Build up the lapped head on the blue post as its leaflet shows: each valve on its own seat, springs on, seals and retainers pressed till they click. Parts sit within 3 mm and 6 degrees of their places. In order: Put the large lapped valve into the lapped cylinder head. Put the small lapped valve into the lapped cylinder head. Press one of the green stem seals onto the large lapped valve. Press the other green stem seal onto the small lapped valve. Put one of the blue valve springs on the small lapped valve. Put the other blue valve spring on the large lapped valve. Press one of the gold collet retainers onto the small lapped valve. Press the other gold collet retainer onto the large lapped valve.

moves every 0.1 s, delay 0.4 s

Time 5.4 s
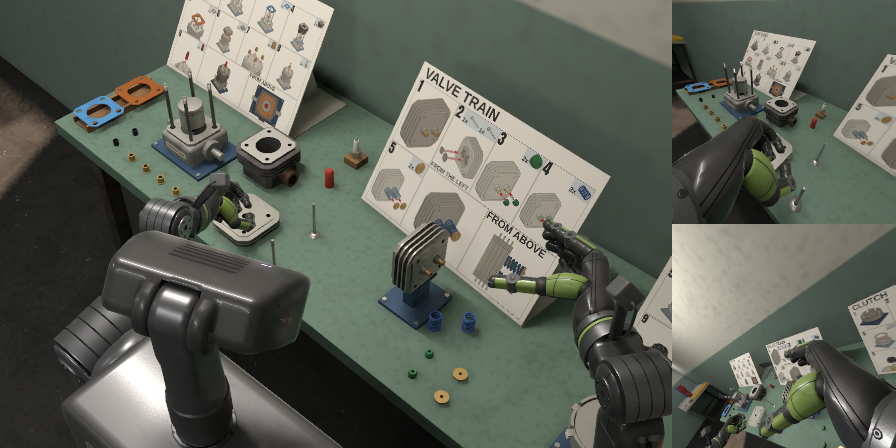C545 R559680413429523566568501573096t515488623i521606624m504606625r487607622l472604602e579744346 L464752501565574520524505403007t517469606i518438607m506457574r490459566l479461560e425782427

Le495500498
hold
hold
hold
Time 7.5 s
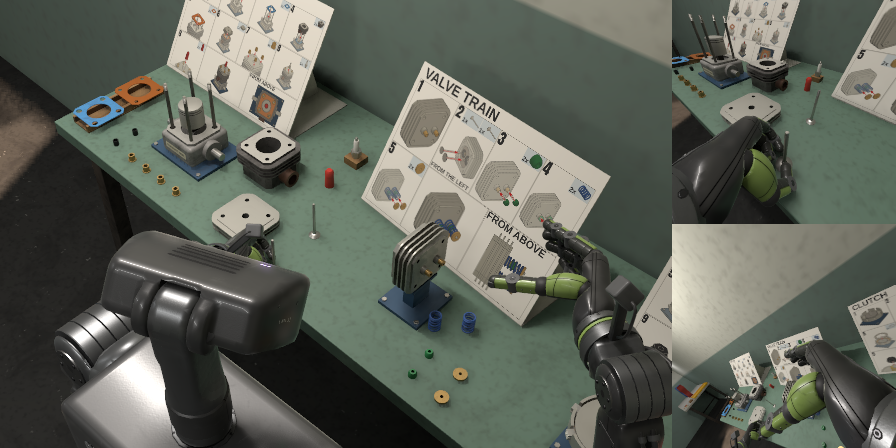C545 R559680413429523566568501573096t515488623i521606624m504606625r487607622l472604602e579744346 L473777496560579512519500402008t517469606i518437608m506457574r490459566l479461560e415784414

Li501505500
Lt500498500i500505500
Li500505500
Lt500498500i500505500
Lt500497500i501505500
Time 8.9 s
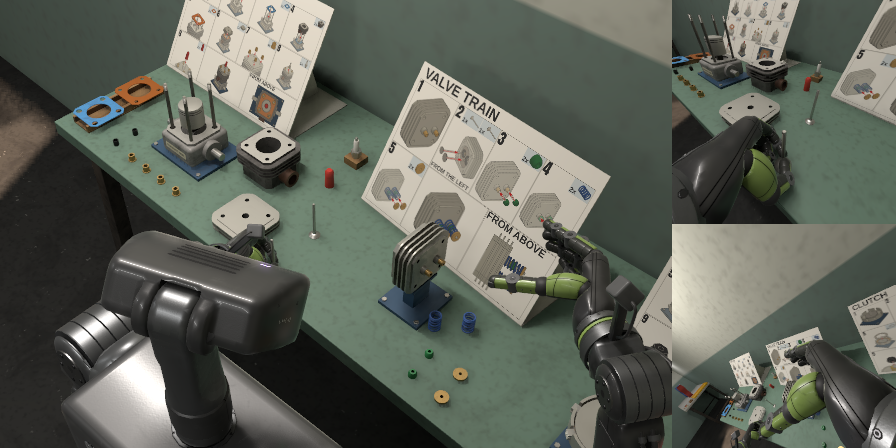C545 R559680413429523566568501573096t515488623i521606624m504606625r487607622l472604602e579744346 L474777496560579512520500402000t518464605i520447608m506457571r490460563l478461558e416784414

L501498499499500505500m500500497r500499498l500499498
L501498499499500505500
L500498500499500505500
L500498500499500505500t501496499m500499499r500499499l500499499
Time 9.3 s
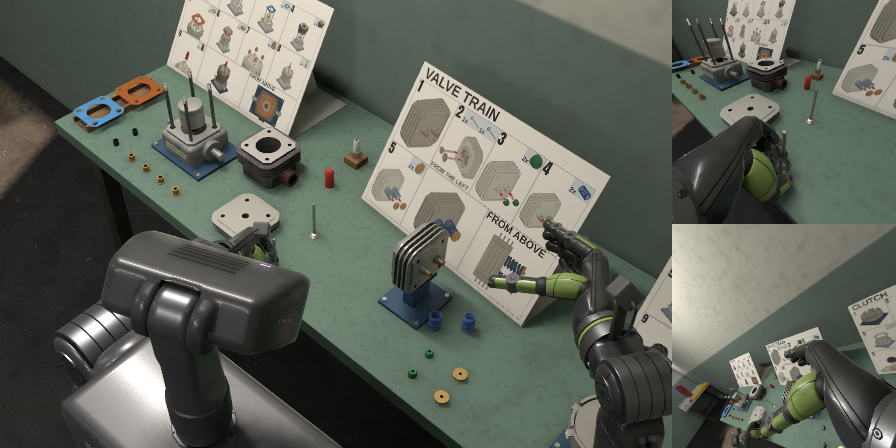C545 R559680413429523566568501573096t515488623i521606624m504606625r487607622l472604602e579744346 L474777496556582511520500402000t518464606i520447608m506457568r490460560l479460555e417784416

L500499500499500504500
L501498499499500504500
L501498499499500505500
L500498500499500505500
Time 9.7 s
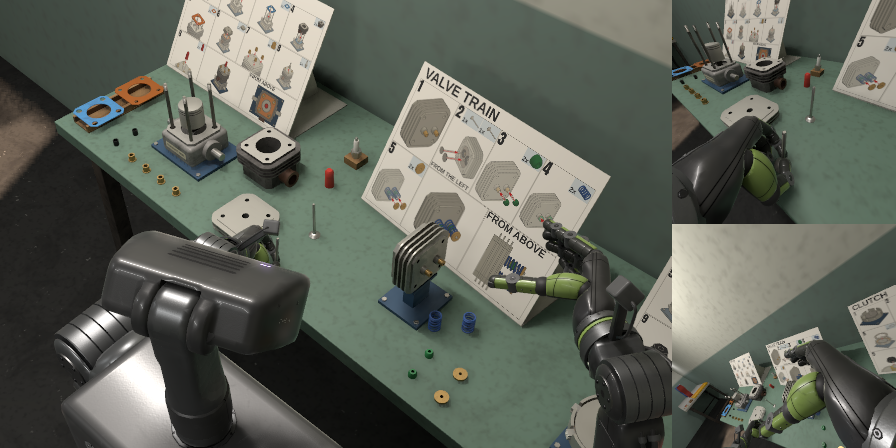C545 R559680413429523566568501573096t515488623i521606624m504606625r487607622l472604602e579744346 L474777496549586510519500402000t518464606i520447608m506457565r490459558l478459553e418783420

L500498500499500505500
L500498500500500505500
L501498499500500504500
L501498499499500504500
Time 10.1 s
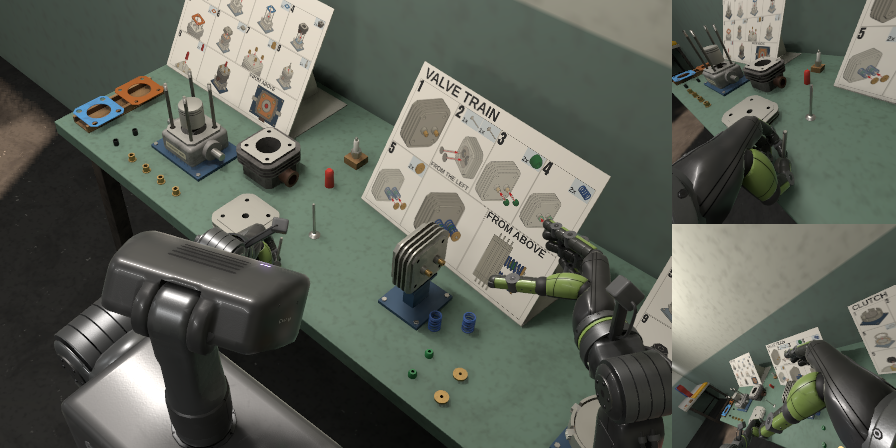C545 R559680413429523566568501573096t515488623i521606624m504606625r487607622l472604602e579744346 L474777496543590508520500402000t518463606i520447608m506456564r490458558l478458552e419782423

L500499500499500505500
L501499500499500505500
L501498500499500504500
hold
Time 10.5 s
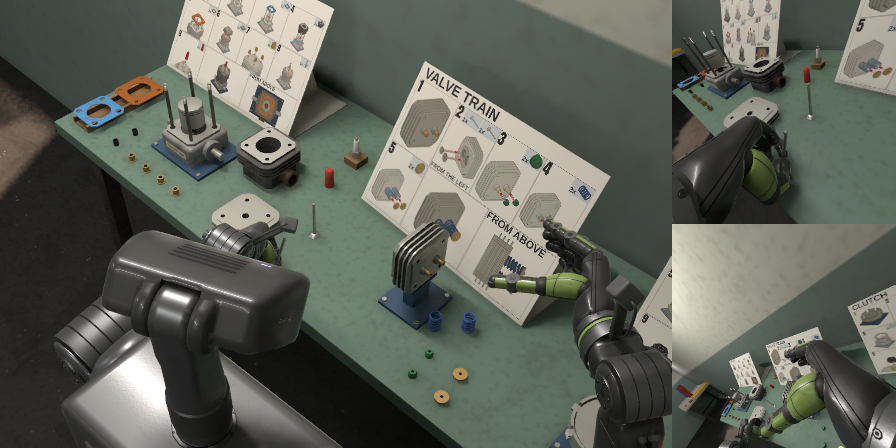C545 R559680413429523566568501573096t515488623i521606624m504606625r487607622l472604602e579744346 L474777496537592508520500402000t518463606i520447608m506456564r490458558l478458552e421782427

L499499499500500501500
hold
hold
L500499500499500502500
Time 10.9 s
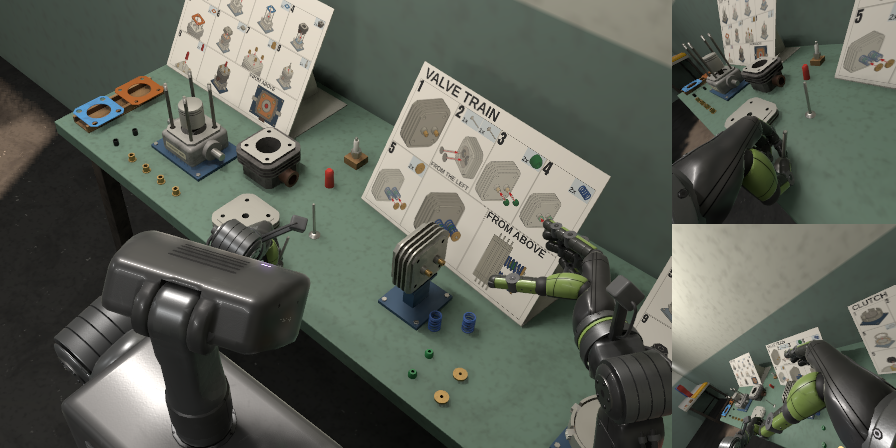C545 R559680413429523566568501573096t515488623i521606624m504606625r487607622l472604602e579744346 L475777496530595506520500402000t518463606i520447608m506456564r490458558l478458552e422780430

L501498500499500504500
L501498500499500504500
L501499499499500504500
L501499499499500505500
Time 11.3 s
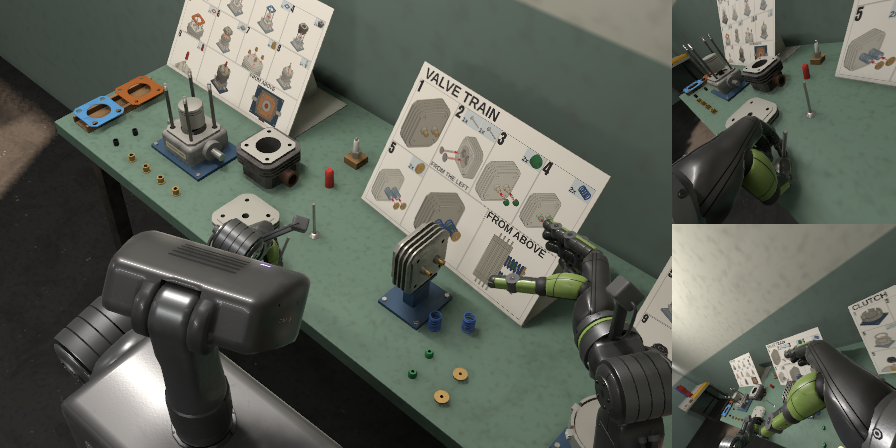C545 R559680413429523566568501573096t515488623i521606624m504606625r487607622l472604602e579744346 L475777496529595506520500402000t518463606i520447608m506456564r490458558l478458552e422780430

L500498500499500505500
L500499500499500505500
L501499500500500504500
L501499499499500504500
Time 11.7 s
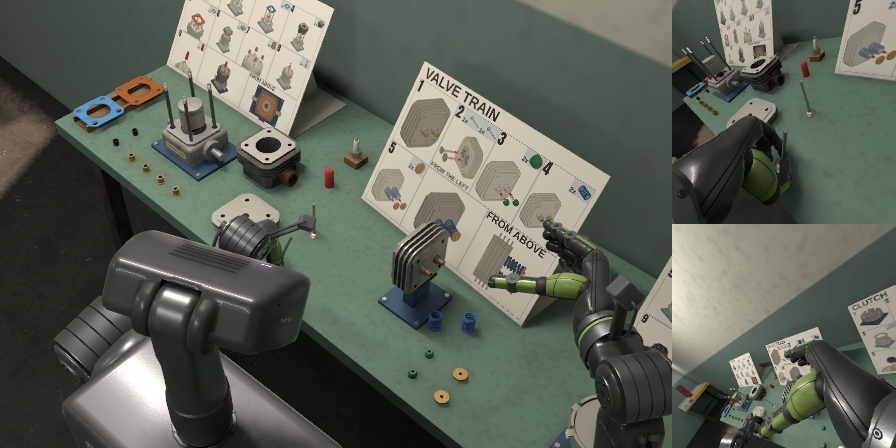C545 R560680413429523566568501573096t515488623i521606624m504606625r487607622l472604602e579744346 L475777496524597504520500402000t518463606i520447608m506456564r490458558l478458552e424779433

L501498499499500505500
L500498500499500505500
L500499500499500505500
L501499500499500504500
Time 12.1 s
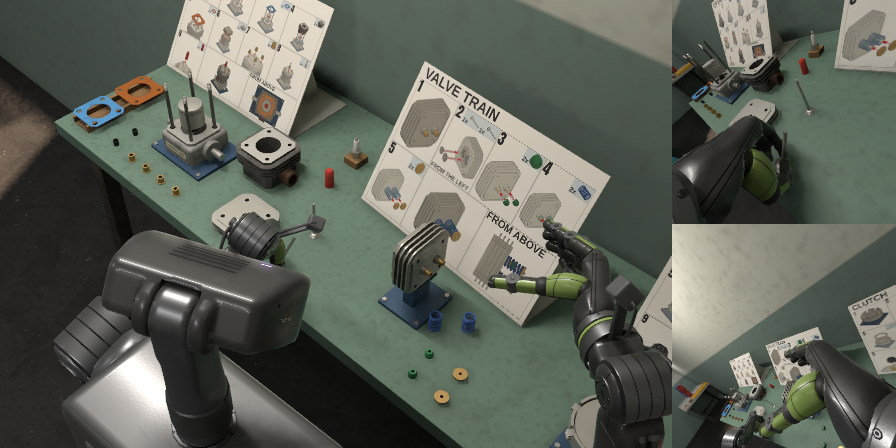C545 R559680413429523566568501573096t515488623i521606624m504606625r487607622l472604602e579744346 L475777496517599503520500402000t518463606i520447608m506456564r490458558l478458552e425778436

L502499500499500504500
L503500500499500505500
L505500501500500505500
L508502501500500504500
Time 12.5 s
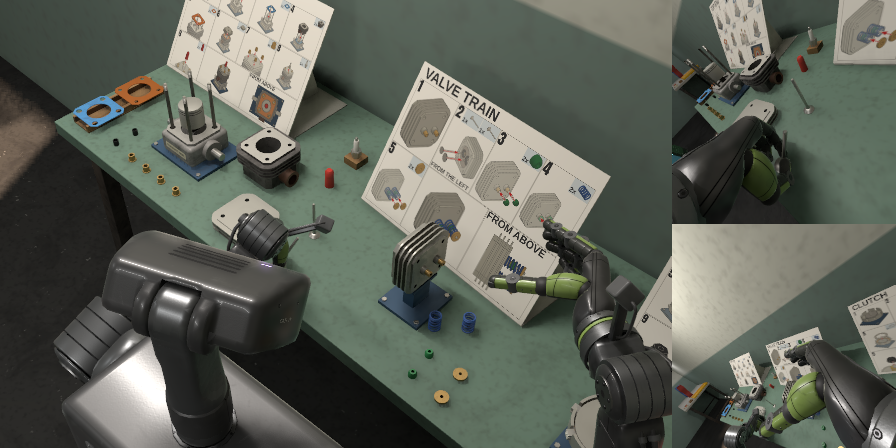C545 R559680413429523566568501573096t515488623i521606624m504606625r487607622l472604602e579744346 L476777496510599502520500402000t518463606i520447608m506456564r490458558l478458552e427777438

L510505501e506497505
L510507501500500501500e504498502
L508507501t500498499
L505504501t500499500i500501500
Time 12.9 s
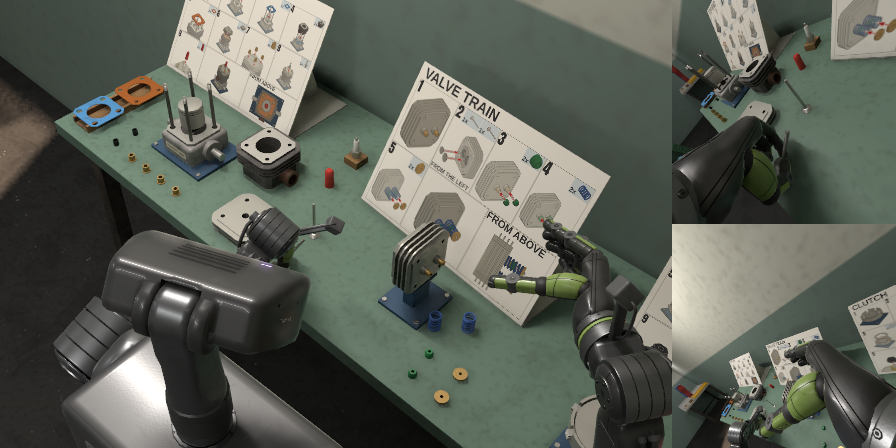C545 R559680413429523566568501573096t515488623i521606624m504606625r487607622l472604602e579744346 L477777496503600500520500402000t518463606i520447608m506456564r490458558l478458552e430775441

L501501500t500501500i500499500
Lt500504500i500496500
Lt500506500i500495499
Li499492499m500501504r500500502l500501502
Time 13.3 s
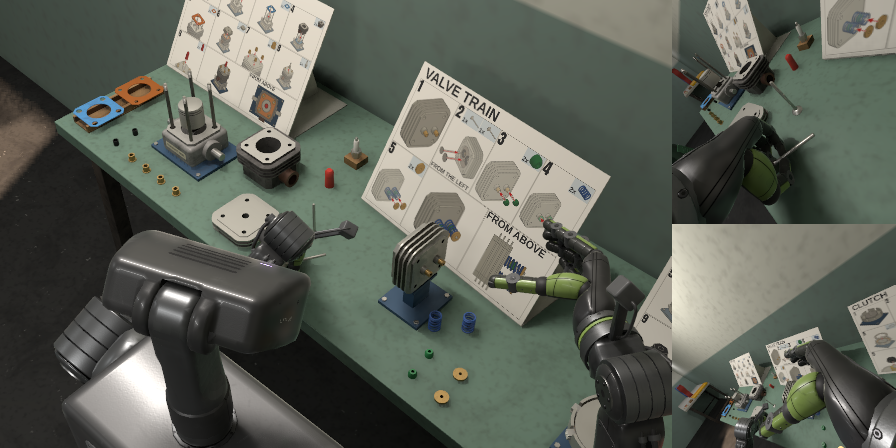C545 R560680413429523566568501573096t515488623i521606624m504606625r487607622l472604602e579744346 L481780497500600500520500402000t518463606i520447608m506456564r490458558l478458552e432775441

Lt500501500i499495500m500501507l501502505
Lm500501507r500501506
Lm500500503l500500503
L499501499t500499500m500499504r500501505l500500502
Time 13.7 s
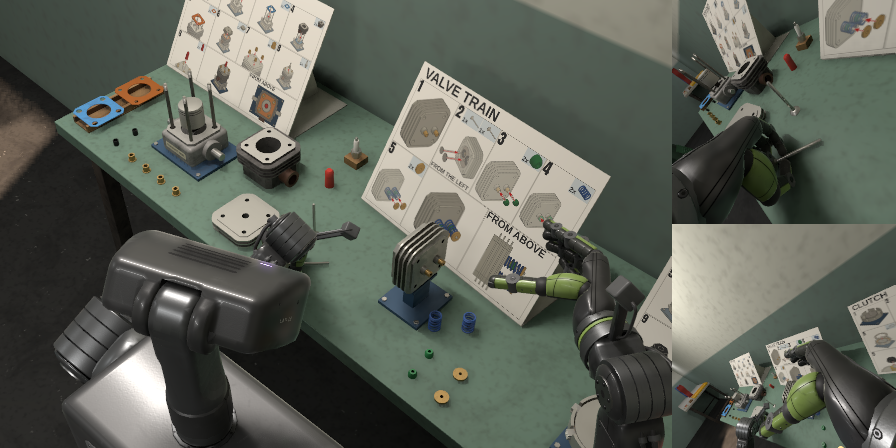C545 R559680413429523566568501573096t515488623i521606624m504606625r487607622l472604602e579744346 L482780497500600500520500402000t518466606i519445608m506456564r490458558l478458552e432775441

L499503500r500500502
L499504500r500500502
L499504499m500500501l500500501
L500503499
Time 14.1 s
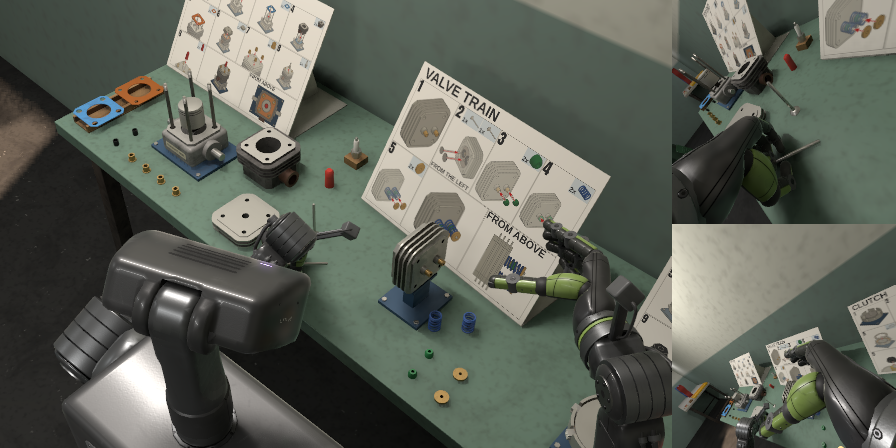C545 R560680413429523566568501573096t515488623i521606624m504606625r487607622l472604602e579744346 L482780497500600500520500402005t518468606i519439608m506457571r490459563l479460557e432775441

hold
Li499500500l501501501
Lr500501502
hold
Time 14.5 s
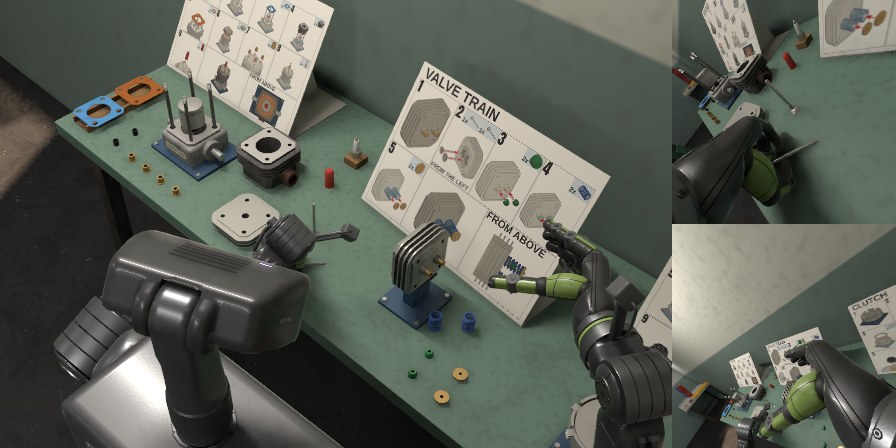C545 R559680413429523566568501573096t515488623i521606624m504606625r487607622l472604602e579744346 L482782498500600501520501402005t518467606i519439608m506456574r490459565l478460558e432775441

Lm500500501r500501503
Lr500500503
L499500499m499500501
L499497499
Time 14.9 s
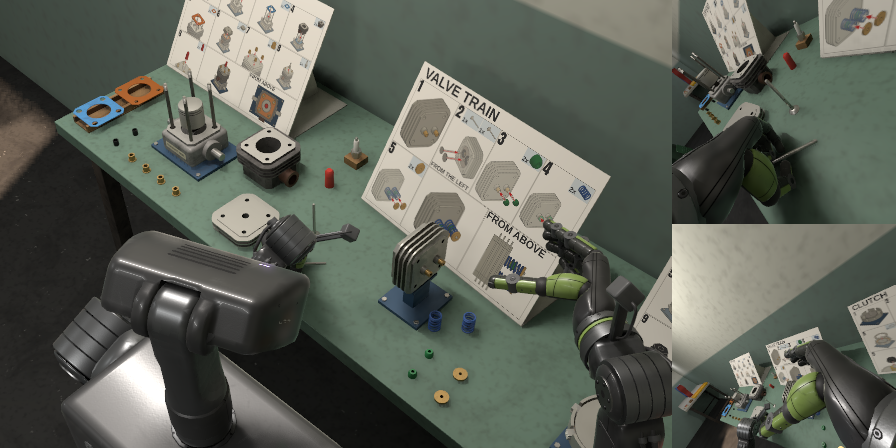C545 R559680413429523566568501573096t515488623i521606624m504606625r487607622l472604602e579744346 L482782498500600501520501402005t518467606i518439608m506456574r490460565l479461560e432775441

L498495499
L498494499
L498495499500500500500r500500499
hold
Lm501500500
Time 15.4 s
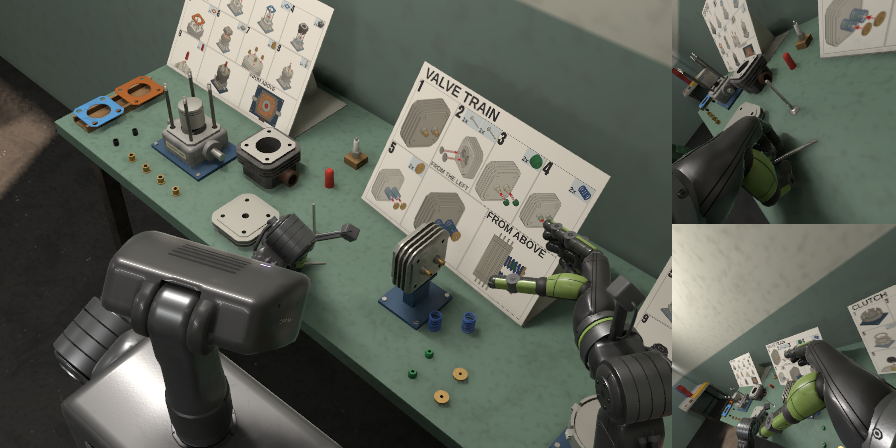C545 R560680413429523566568501573096t515488623i521606624m504606625r487607622l472604602e579744346 L482781498500600500520500402004t518467606i518439608m506456575r490460567l479461560e432775441

Lt500496500i501505500
hold
Lt500496500i501505500
Li500505500
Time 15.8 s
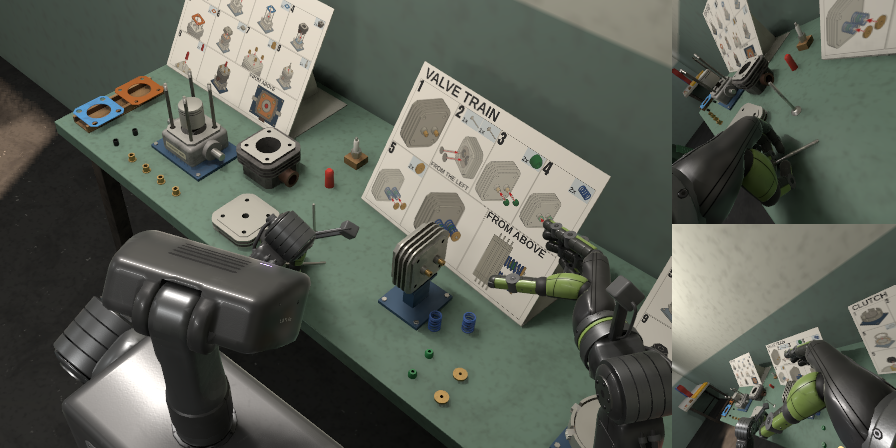C545 R559680413429523566568501573096t515488623i521606624m504606625r487607622l472604602e579744346 L481780497500600500520500402004t518467606i518439608m506456575r490460567l479461560e432775441

Li500505500
Lt499499500i500504500
Lt500501499i500501499
Lt500499498i500502498m500500497r500500497l500499498
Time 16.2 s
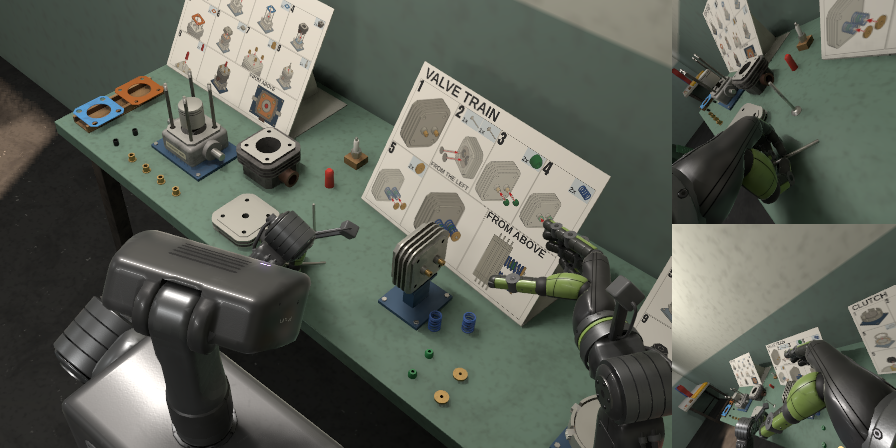C545 R559680413429523566568501573096t515488623i521606624m504606625r487607622l472604602e579744346 L481780497500600500520500402000t518463606i519443608m507456575r490460567l479461560e432775441

L499499499t501498498l501500497
L499496499t501496499i501503499m500500497r500500497l501500497
L499493499m500500497r500500497l501500497
L499489500t500497499m500500497r500500497
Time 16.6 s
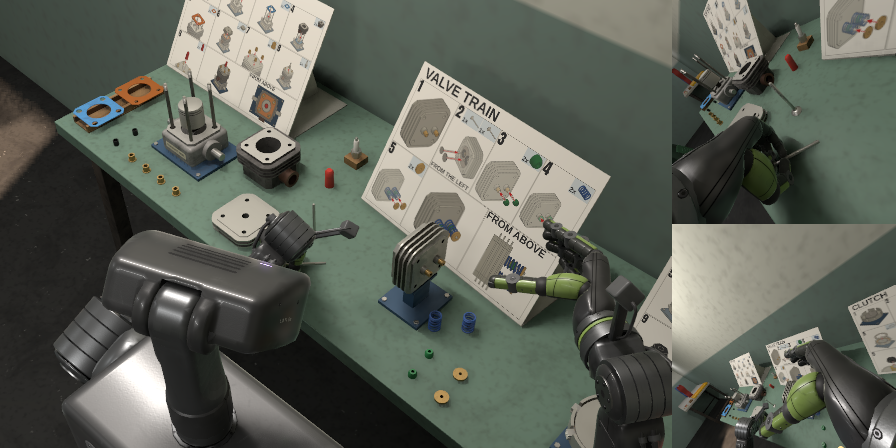C545 R559680413429523566568501573096t515488623i521606624m504606625r487607622l472604602e579744346 L481780497500600500520500402000t517463606i519447608m507457575r490460567l479461560e432775442

L500487500t500497499i500504498m500500497r500500497l500500498e511499501
L500485500m500500497r500500497l500500498e525503490
L500485499m500500497e532504485
L499490499e521502490
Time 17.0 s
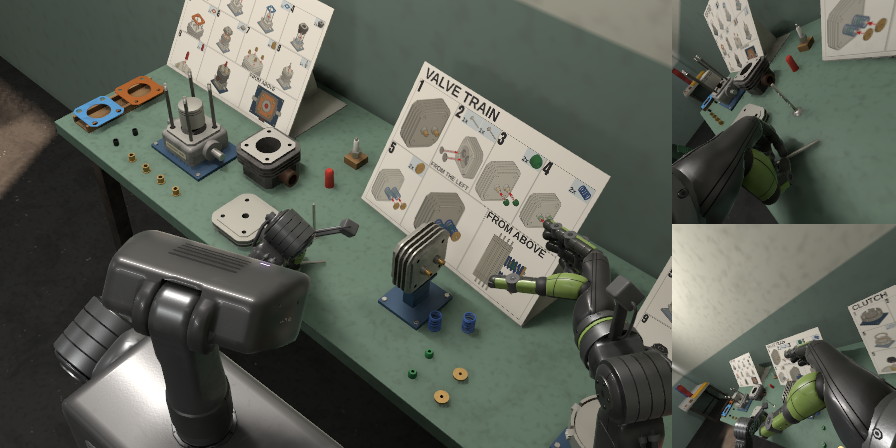C545 R559680413429523566568501573096t515488623i521606624m504606625r487607622l472604602e579744346 L481779497500600500520500402000t518462606i519447608m507456571r490460563l479461556e432774442

L499496499t500496498m500499498r500499499l500499499
hold
hold
Lr499499499l500499499
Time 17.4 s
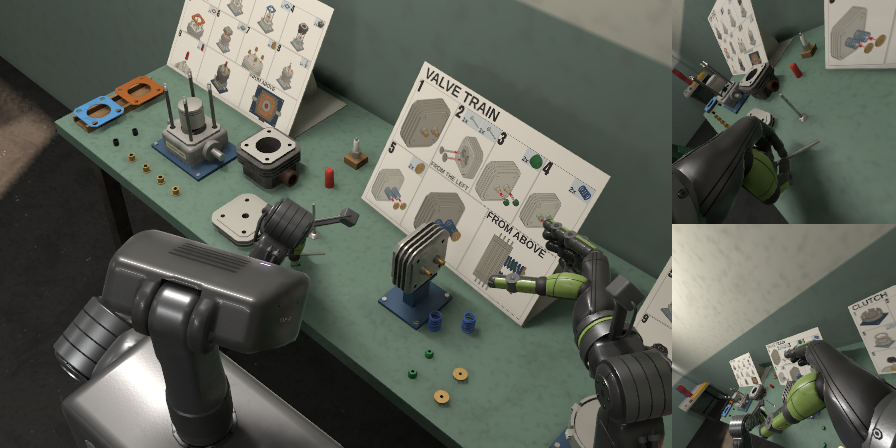C545 R560680413429523566568501573096t515488623i521606624m504606625r487607622l472604602e579744346 L481772497500600500520500402000t518463606i519447608m507456566r490461559l479461554e441775439

hold
L500497499500501500500
L501494499501503499500r500498499
L503490500503506498500
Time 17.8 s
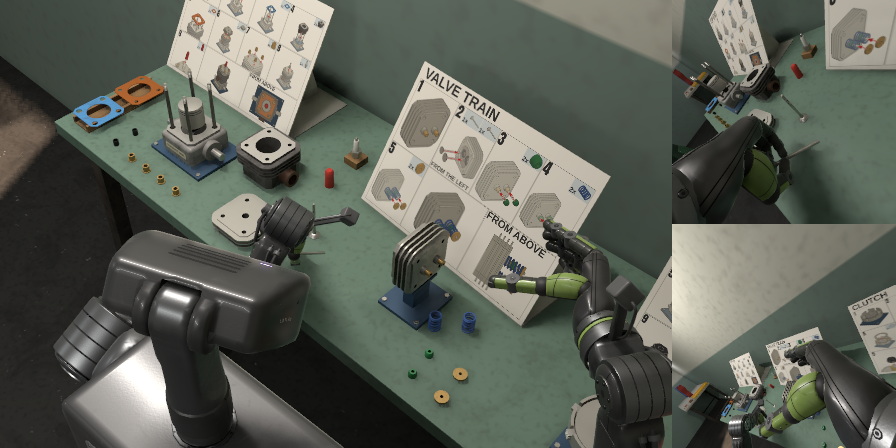C545 R559680413429523566568501573096t515488623i521606624m504606625r487607622l472604602e579744346 L481772497500600500520500402000t518463606i519447608m507455565r490460559l479460553e443775438

L506488500505509497500
L510487501506513496500
L513486502507515496500
L515486502508515495500
L516487502508516495500
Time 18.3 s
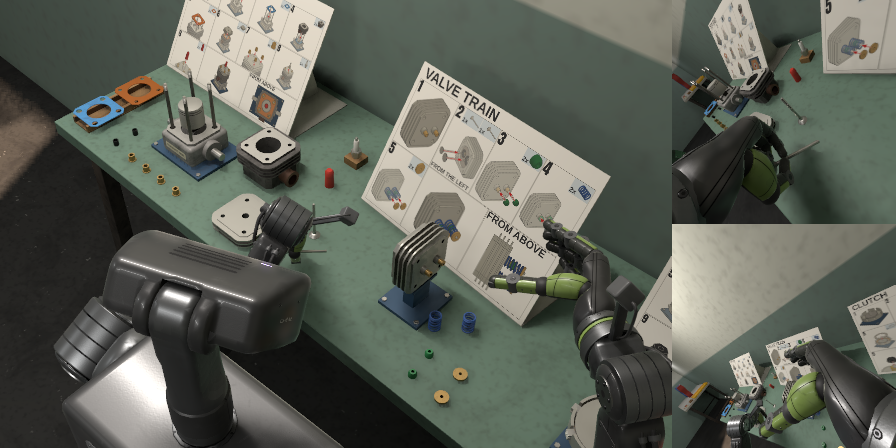C545 R560680413429523566568501573096t515488623i521606624m504606625r487607622l472604602e579744346 L482770497501600502515502401000t518463606i519447608m507455565r490458557l478459552e443775439

L516488502508516495500
L516488502508516495500
L516489502507515495500
L516490501507515495500
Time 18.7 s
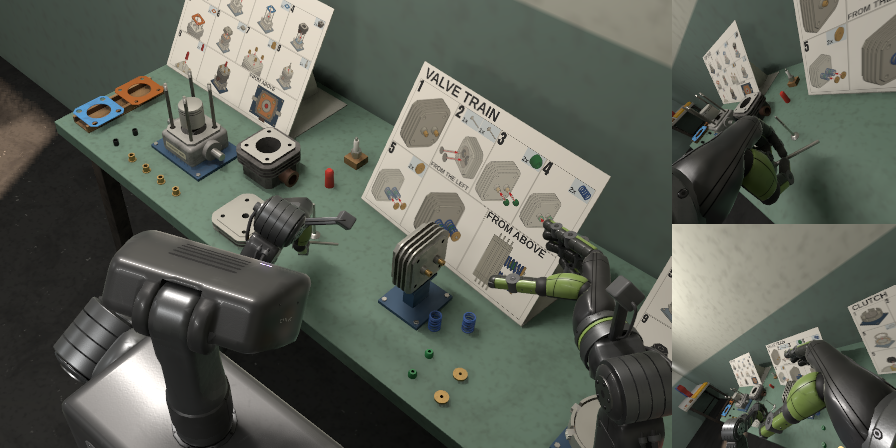C545 R559680413429523566568501573096t515488623i521606624m504606625r487607622l472604602e579744346 L488765499509599511495512401000t518463606i519447608m507455565r490457557l478459552e441775439

L516490501508516495500
L515491500508516495500
L515492499508516495500
L515492498508515495500
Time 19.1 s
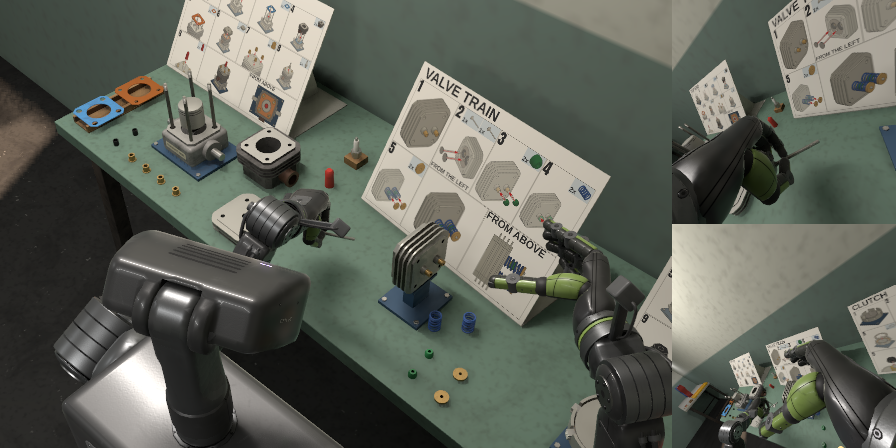C545 R559680413429523566568501573096t515488623i521606624m504606625r487607622l472604602e579744346 L496760500519596519474524407000t518463606i519447608m507455565r490457557l478459552e438775439

L514492497507515495500
L512493495507515495500
L510495495506513496500
L507497496505509497500
